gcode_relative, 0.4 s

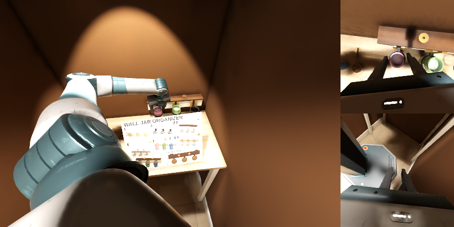R 188 -175 701, 18 56 -81, 98 -17 10, 30. L 508 639 962, 12 32 -94, 94 -33 0, 68. Base. Head 48 46. Camera 106 62 1651, 46 52 -72, 75 -66 0

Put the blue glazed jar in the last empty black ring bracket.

T2 G91 G1 X-1.5 Y-5.0 Z14.5
